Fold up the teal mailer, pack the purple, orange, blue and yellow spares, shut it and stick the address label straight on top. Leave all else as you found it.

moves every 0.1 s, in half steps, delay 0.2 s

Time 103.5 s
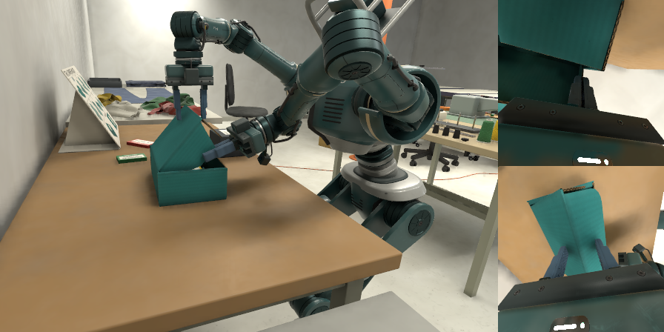C519 R465540453500600500594500533049e491486523 L477557423413537466538504408002e539497380

R487508497491500528493
R491508498493500524497
R494506499495500513500
hold
hold
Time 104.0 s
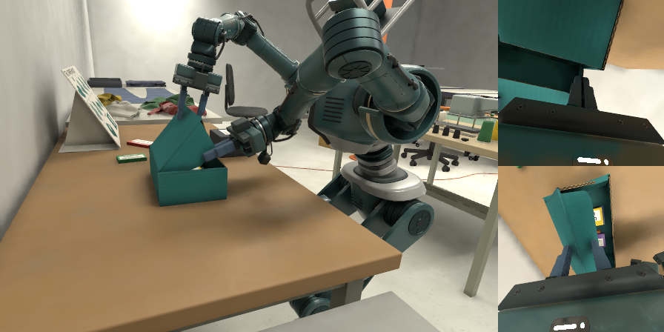C519 R464542452477597492591525532038e493480529 L477557423414537466538504408002e539496381

R496504501500500502496
R496502501500500502509
hold
R496502501
hold
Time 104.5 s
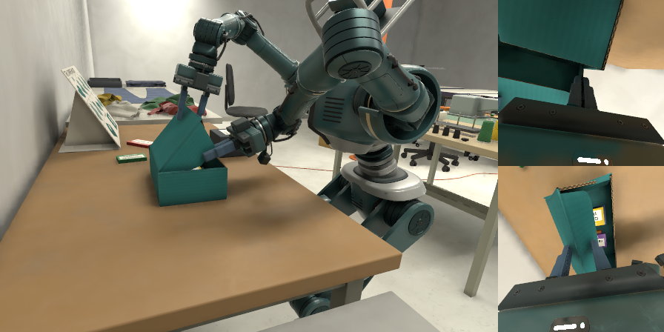C519 R463542452476597491591526532037e494479530 L477557423414537466538504408002e539496381

hold
L500500502500502502515
hold
hold
hold
L511500502
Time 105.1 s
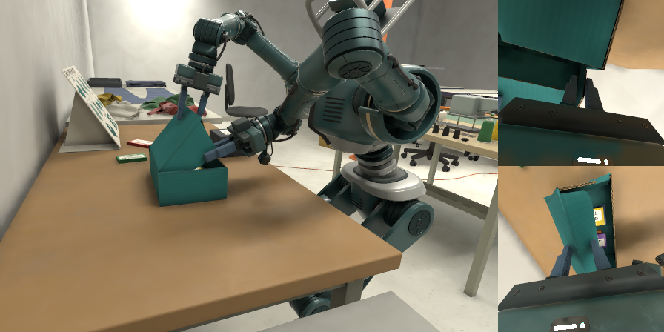C519 R463542452476597491591526532037e493479530 L477557423413537466538504407017e539496381

L538498509e501492504
L557494501502498491500
L551490469508498470500
L538486445511504455500
L524484446505516456500
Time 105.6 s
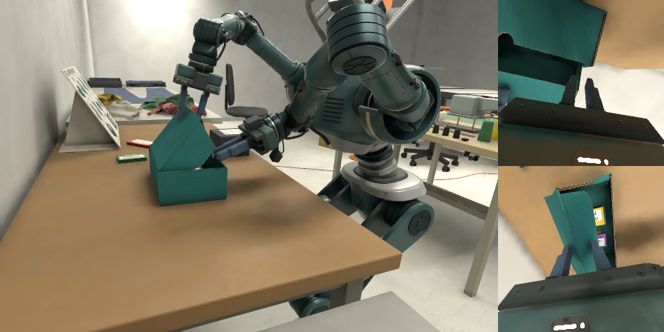C519 R463542452476597491591526532037e493479530 L487556422417546467539503408017e546493376

R498506500498500502500 L510484457496530462500e611512443
R502510502498502509500 L503486465489542467500e596528452
R507518503495502517500 L500488469484548473500e578536460
R511524504493500524500 L500488467483550475500e562532473
R513526505491500526500 L500488467484550473500e546518485
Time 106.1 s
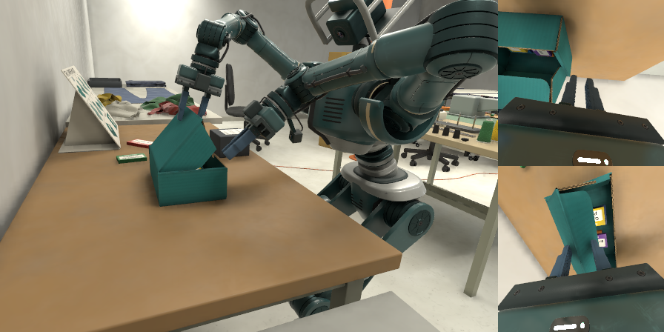C519 R464543453469595489589533531037e495478531 L490551411430571487508489401017e574497361

R513530505489500529500 L500486469482550473500
R513530505489500529500 L498486472483550475500
R511530504491500528500 L500488469482550473500
R509528504493500526500 L500488469484550473500
R509526502492500522500 L500486471484552473500
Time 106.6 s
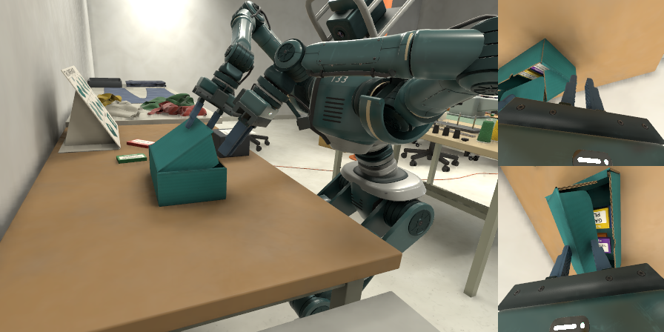C519 R468550454448583481579555527038e499472532 L490548403445583503464479409017e581499359

R511522504496500509514e513494481 L500490478485544478500
R520518508505502485500 L500494488491524487500
R526512509513500463524
R526512509515500454500
R524516507517500454509
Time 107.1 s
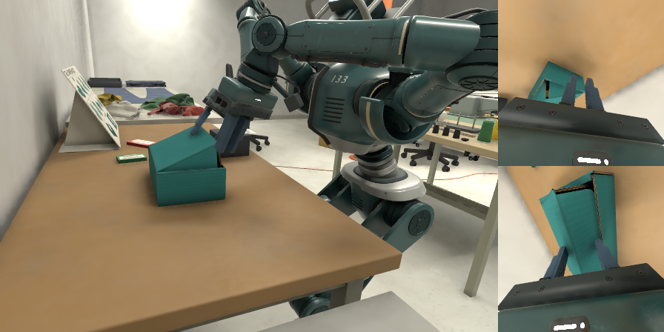C519 R472555455444581481576559526056e502470529 L490545397463592509432480429017e578498360

R520518506516500456500
R515518505512498461500
R511520504510498467500
R507522503507500476500
R504524501507500484500
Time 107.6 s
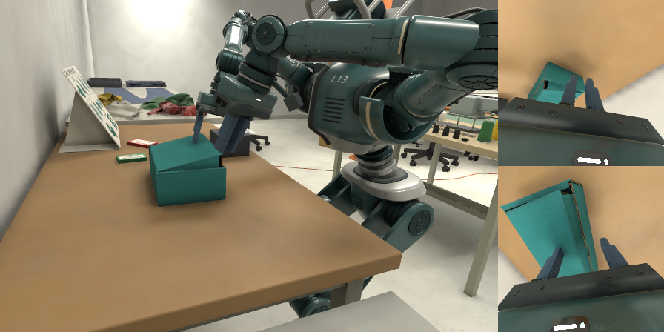C519 R477559457482598493593519532070e492481532 L490545397463592509432480429017e578497360

R502522502504500489500
R500516500
R500508500
R500504500
hold
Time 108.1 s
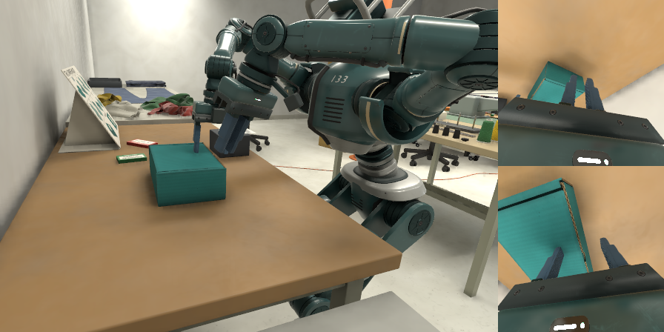C519 R477564457490599496594511533070e490485530 L490545397463592509432480429017e578497360

hold
R498470509499500506500
R495440524497500513500
R489444555493500516500e525456571
R483470587493498518500
R478488602493498518500
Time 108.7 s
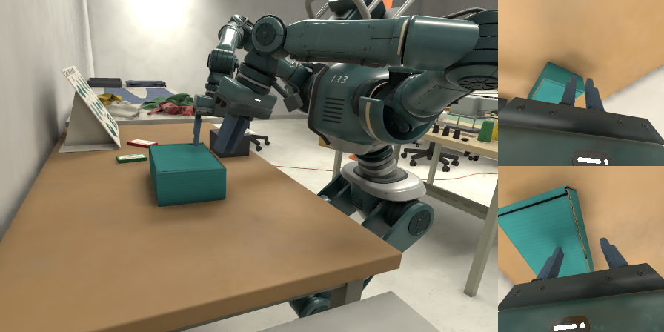C519 R477556461484598494593517532070e493479539 L490545397463592509432480429017e578497360

R478494602493500518500
R478498604493500518500
R478498604493500518500e524530620
R478498604496500519500e523556626
R479500606496500519500e526584629
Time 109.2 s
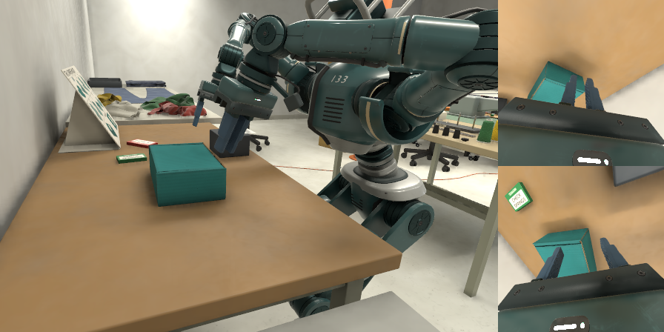C519 R471553486469594488589533532070e498477563 L490545397463592509432480429017e578497360

R479500606493500518500e542596626
R478498604493500518500e556602617
R482498604496500519500e570610602
R485496607496500519500
R495492607495500517500
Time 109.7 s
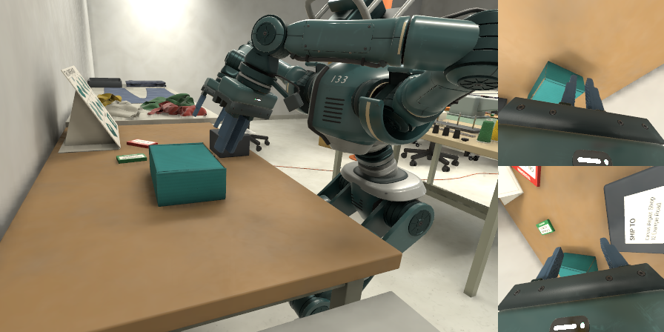C519 R465552517452585481580552529070e513506603 L490545397463592509432480429017e578497360

R505488605493500518500
R517484603493500518500
R525482603493500518500e613640506
R527482601494500520500e607630484
R527484601493500518500e598612470
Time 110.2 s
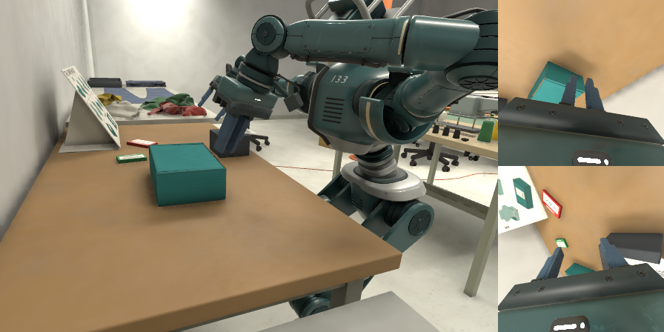C519 R466550543439575476571566526070e537535616 L490545397463592509432480429017e578498360

R529482602495500517500e586592462
R529480602493500518500e573578457
R529480600493500518500e555562458
R527480601493500518500e541548463
R525482591495500517500e527534470
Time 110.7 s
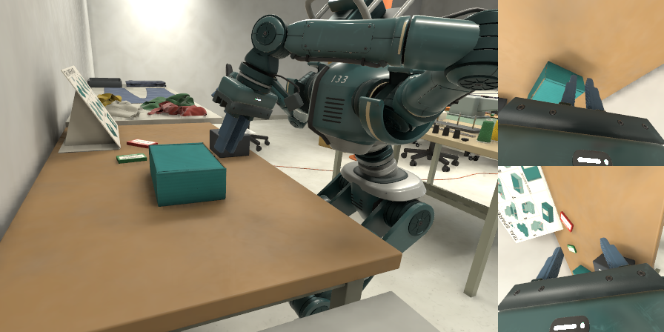C519 R474545570427562471558579522070e562564608 L490545397463592509432480429017e578497360

R519484576495500515500e514522479
R511490545
R503496516
R498498502500500500500
hold
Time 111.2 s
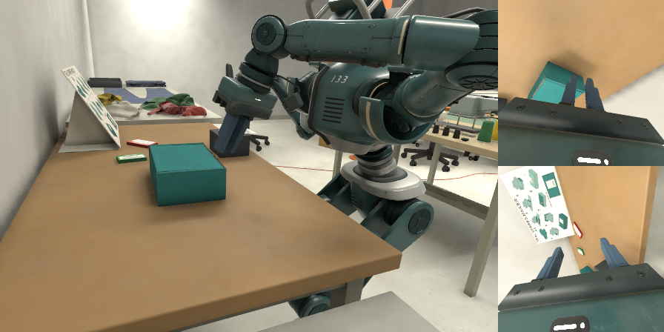C519 R479541591419550469547587518070e569573600 L490545397463592509432480429017e578497360

R500500500
B499502500
B497507501
B495512501
B493517501
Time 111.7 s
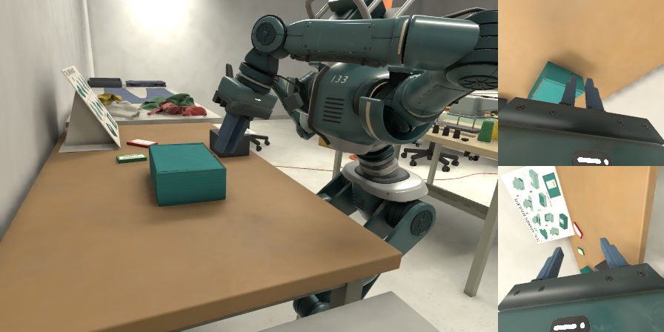C519 R479541592419550469547587518070e570573600 L490545397463592509432480429017e578497360

B491521502
B489525502
B488528502
B487531503
B486534503
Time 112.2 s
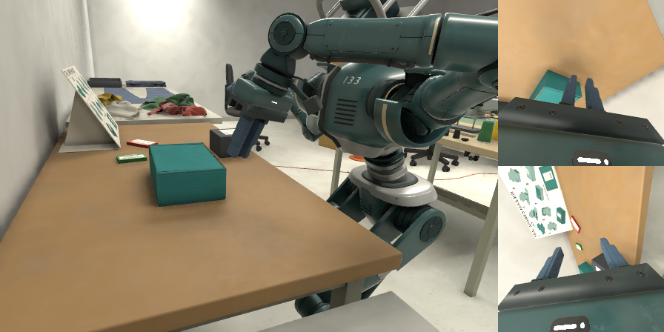C519 R487541582419550468546587518070e578573590 L499545387463592509433480429017e588497349

B485535503
B484537503
B484537503
B485537503
B485535503
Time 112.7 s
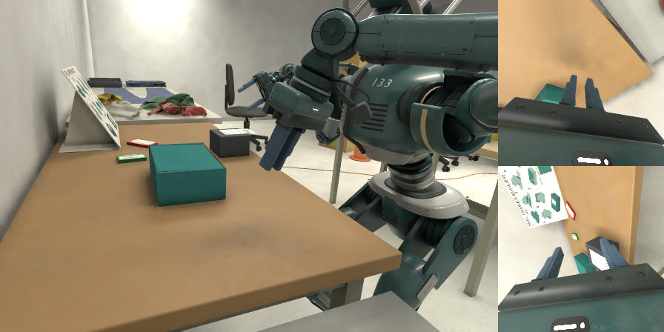C519 R499541565420550467546587519070e591573573 L513545371462592508434480428017e604497333

B486534503
R500500500 B486532503
B488529503
B489526502
B490522502
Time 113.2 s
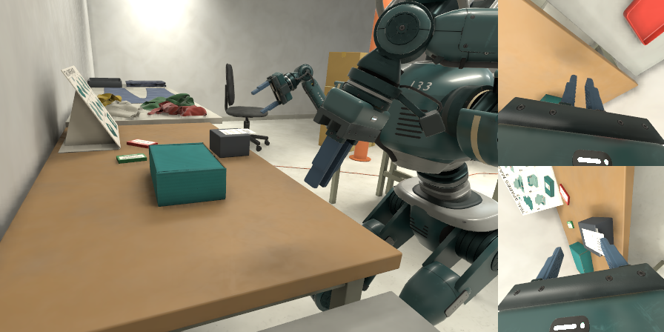C519 R511541549420550466546587519070e601573561 L527545356462592508435480427017e616497321

B492518502
B494514501
B497509500
hold
hold
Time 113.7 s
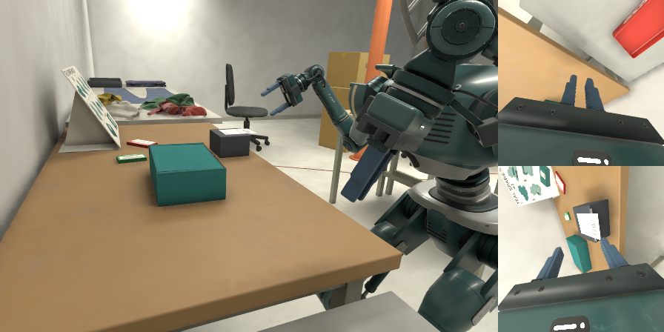C519 R519541539420550466546587520070e608573552 L536545346462592508435480427017e625497312

hold
hold
hold
R491524496500500500462
R482548493
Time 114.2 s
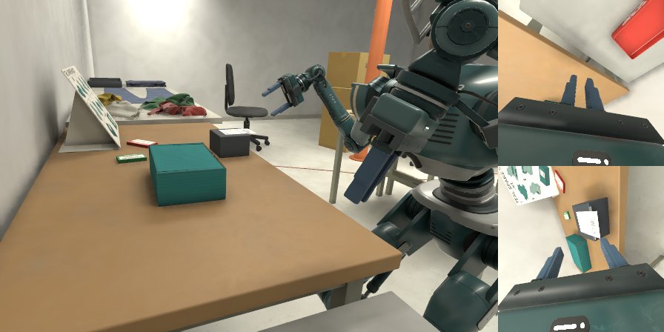C519 R519541539420550466546587520070e609573551 L536545345462592508435480427017e625497311

R478558492e530508486
R478558490e542492496
R480552492e541482502
R485542495e531482504
R493522497e517488503
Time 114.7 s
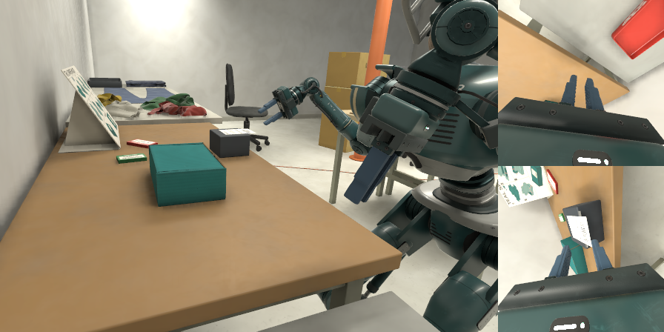C519 R514554537421550466546587520035e615574549 L536545345462592508435480427017e625498311

hold
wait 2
R500500500
R487506497e498490509
R467518488e499468525
R458526484e492456532
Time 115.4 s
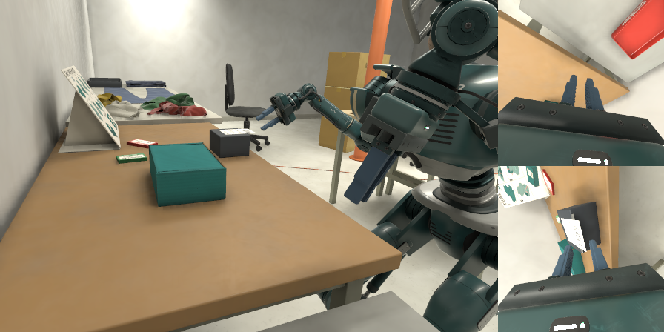C519 R512558536420550466546587519032e619571550 L536545345462592508435480427017e625497311

R462524485e492458530
R476514491502500500468e492470522
R489504496e496484511
R498496498
R500494500
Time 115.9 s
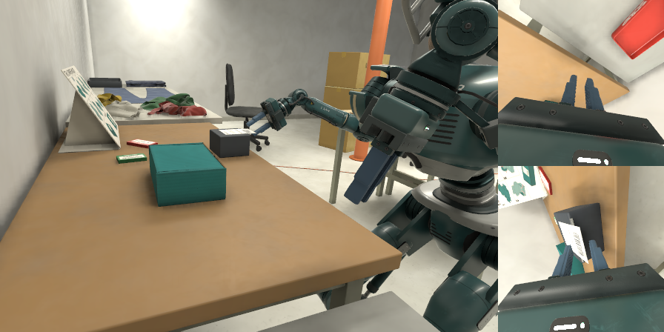C519 R503563533421550466546586520023e617562556 L536545345462592508435480427017e625498311

R500494500
R500496500
R502506502500500498500
hold
hold
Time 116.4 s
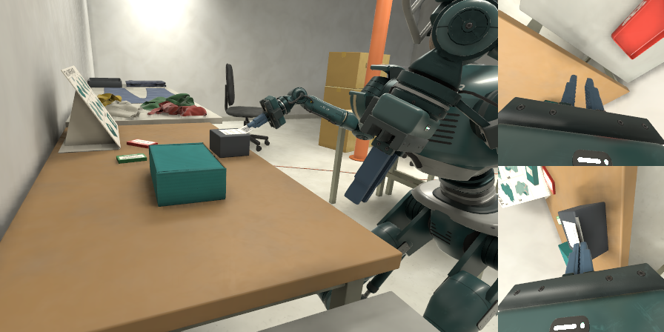C519 R503560532420549466545587520001e617561557 L536545345462592508435480427017e625497311

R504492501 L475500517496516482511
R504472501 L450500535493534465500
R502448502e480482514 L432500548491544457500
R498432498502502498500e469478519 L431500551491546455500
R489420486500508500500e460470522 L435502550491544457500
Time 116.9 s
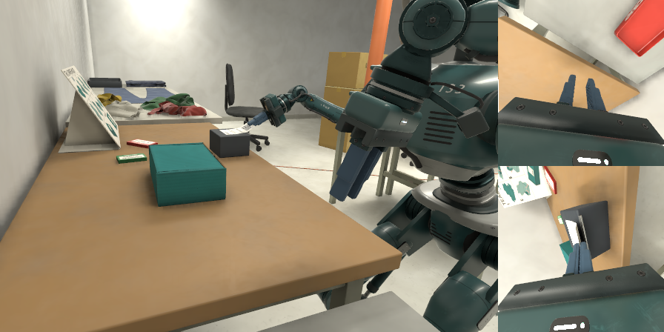C519 R503556533420550466546587520000e615559558 L529545350480598509421489439028e606492320

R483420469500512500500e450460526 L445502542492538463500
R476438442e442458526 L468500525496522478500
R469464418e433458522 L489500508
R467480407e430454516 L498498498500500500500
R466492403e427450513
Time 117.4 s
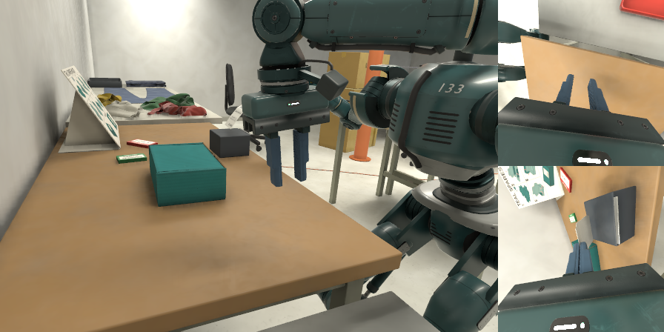C519 R499538523419550471547586517000e600549565 L516545360514599505407514467028e581492338

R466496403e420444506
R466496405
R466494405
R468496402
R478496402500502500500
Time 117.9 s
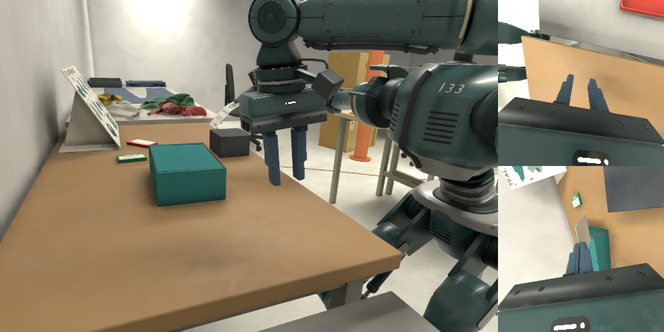C519 R491535500419550471547586517000e583537567 L516545360513599505407514467028e581492339

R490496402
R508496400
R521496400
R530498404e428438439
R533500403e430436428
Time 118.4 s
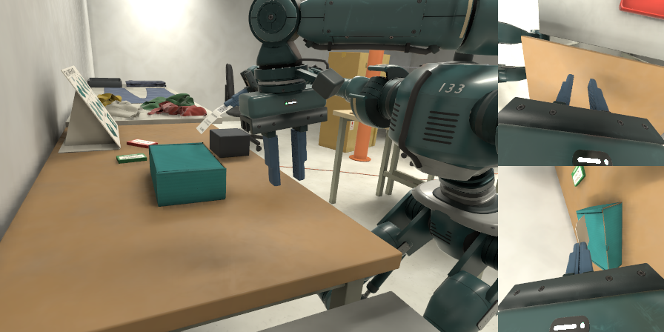C519 R486534472418550472547586517000e558517558 L516545360513599505407514467028e581492338

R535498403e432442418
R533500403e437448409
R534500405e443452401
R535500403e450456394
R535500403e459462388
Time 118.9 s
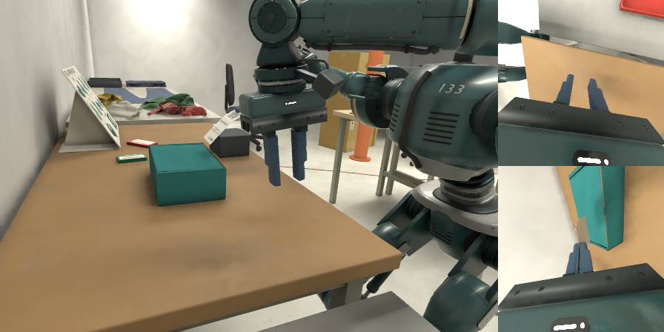C519 R495534446418550472547586517000e539501537 L516545360513599505407514467028e581493339

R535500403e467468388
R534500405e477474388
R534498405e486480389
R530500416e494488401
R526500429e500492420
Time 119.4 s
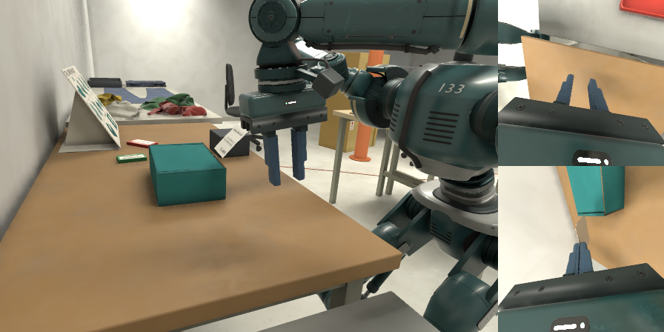C519 R506534417418550472548586517000e528490500 L516545360513599505407514467028e581492338

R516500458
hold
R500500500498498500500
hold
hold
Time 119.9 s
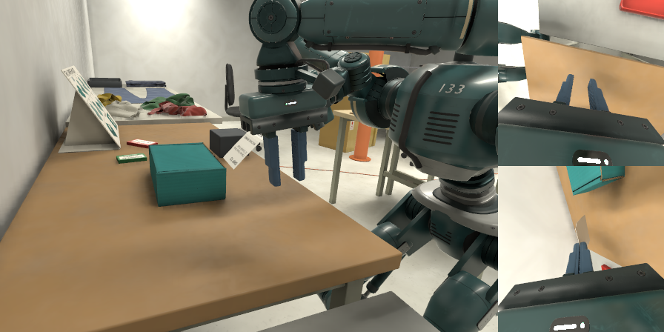C519 R510534405419550471548586517000e528489489 L516545360513599505407514467028e581492338

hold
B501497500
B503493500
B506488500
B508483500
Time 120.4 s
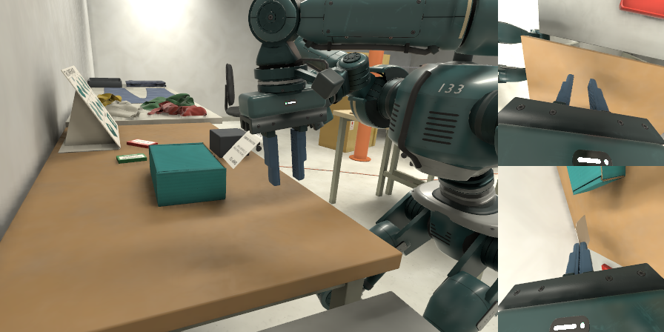C519 R510534406419550471547587517000e527490490 L515545361513599505407514467028e580492340

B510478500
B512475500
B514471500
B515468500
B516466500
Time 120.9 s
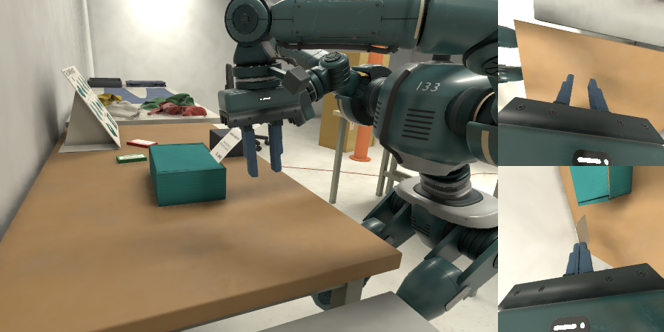C519 R501534414419550471547587517000e520490497 L507545369513599505407514467028e573492346

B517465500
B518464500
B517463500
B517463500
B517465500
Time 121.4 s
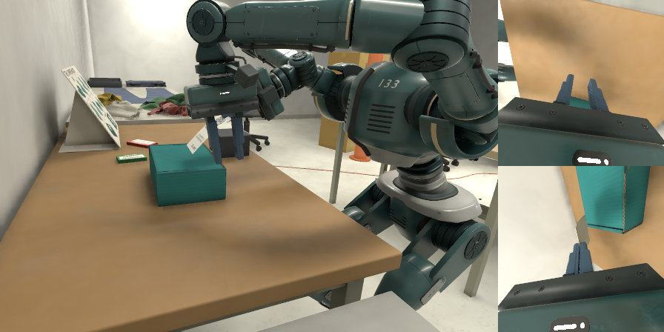C519 R486534429419550471547586517000e505490512 L491545384513599505407514467028e558492361

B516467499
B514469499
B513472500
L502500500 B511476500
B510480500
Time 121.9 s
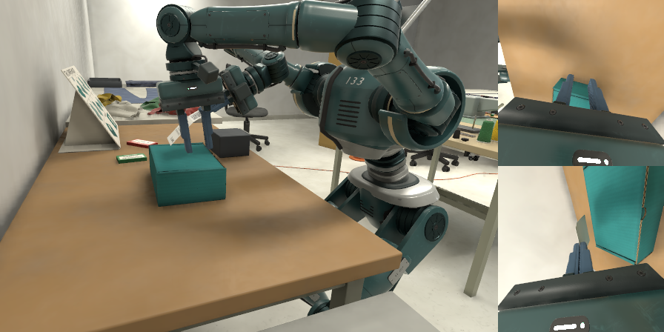C519 R471534445419550471547586516000e488490529 L476545400513599504407514467028e541492378

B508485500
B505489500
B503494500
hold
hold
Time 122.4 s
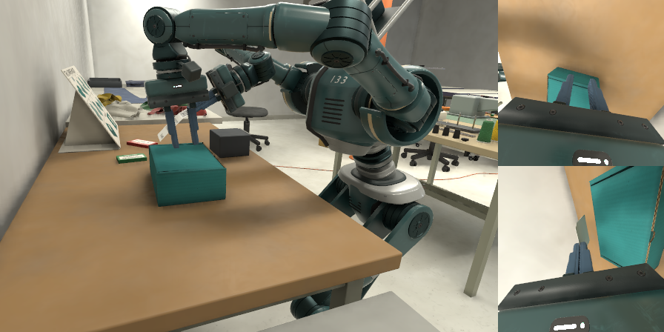C519 R465534451419550471547586517000e482490535 L470545406513599505407514467028e535492384

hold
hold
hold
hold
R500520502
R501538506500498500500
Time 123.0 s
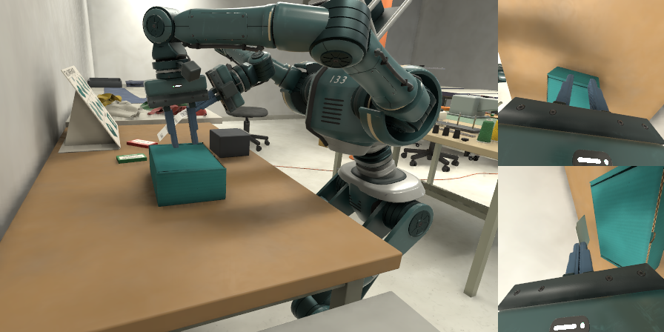C519 R465534451419550471547586517000e482490535 L470545406513599505407514467028e535492384

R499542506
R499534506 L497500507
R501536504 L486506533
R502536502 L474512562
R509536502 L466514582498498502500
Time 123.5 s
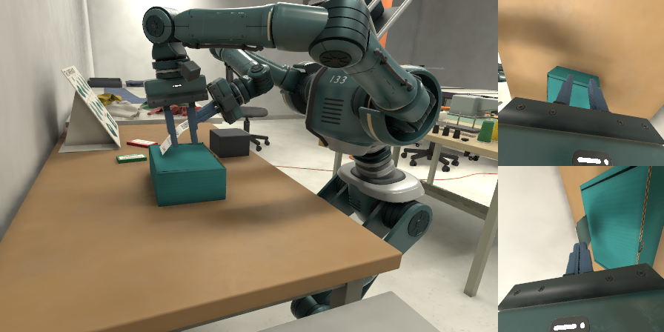C519 R465543452419550470547587517000e480494535 L469545407513599505407514467028e535492384

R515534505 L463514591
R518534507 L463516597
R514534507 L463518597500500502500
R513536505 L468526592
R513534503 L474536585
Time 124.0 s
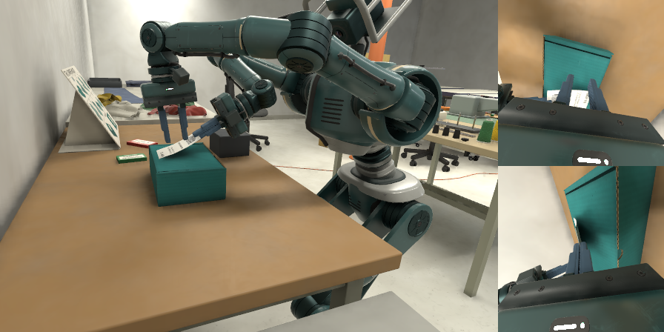C519 R468553453419550470547587517000e478498532 L460549431513599504407513466028e524495399

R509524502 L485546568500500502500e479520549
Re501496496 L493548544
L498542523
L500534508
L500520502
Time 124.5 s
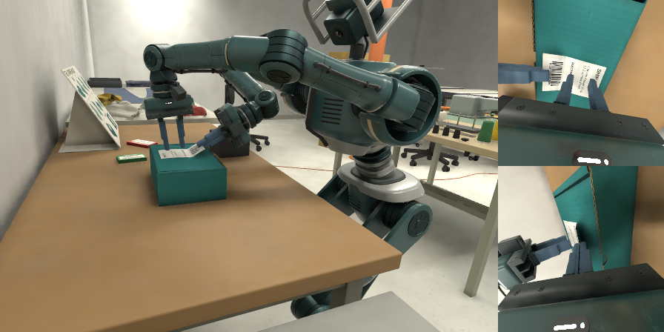C519 R470559454419550470547587517000e477502529 L455560449512599504407512466028e517501415

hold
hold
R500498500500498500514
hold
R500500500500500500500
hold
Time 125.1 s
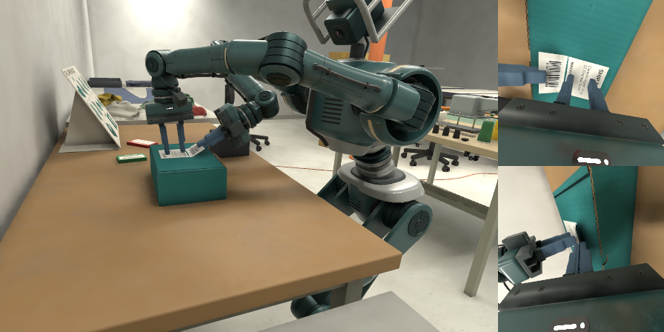C519 R470559454419550470547587517001e478501529 L455562449510599504407511466028e516503414

R514498507
R533492520
R529482543 L500512500498500502500
R502472569 L500512502495500513500
R477466586502500498540 L502510502492500520500
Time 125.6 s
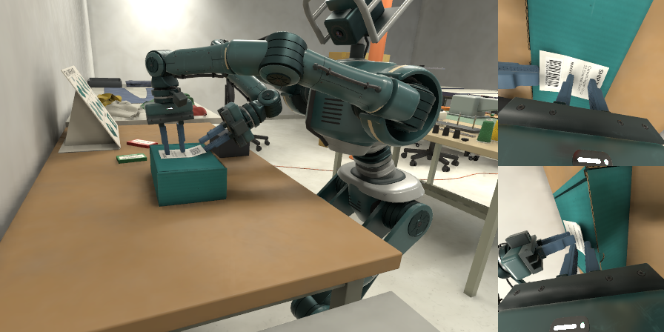C519 R473558456419550470547587517014e478501529 L455562449510599504407511466028e516503414

R462464593504500491540 L500510500492500522500
R451466590508502480540e541486653 L507498503495502517500
R440470586515502464534e554492646 L522480508496502509500
R438474578517500454500e554502616 L535476511
R441472573515500454500 L542490514500500502500
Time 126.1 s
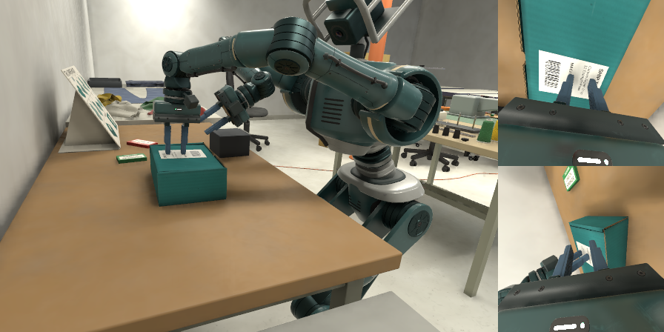C519 R466548480425560473556580521040e486496568 L456563450493600498406493466028e521495408

R451478561512500461500 L535512513500500502500
R461484549512500467500 L520522506
R476490531508498480500 L506522501
R490496512
hold
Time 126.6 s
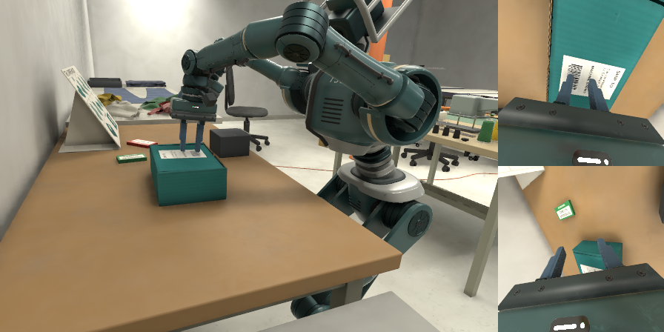C519 R452542497452586482581552529060e493498581 L464563453491600497406491466028e523492406

hold
hold
hold
L501472496
L505440487500500500540
L518426466500500500540
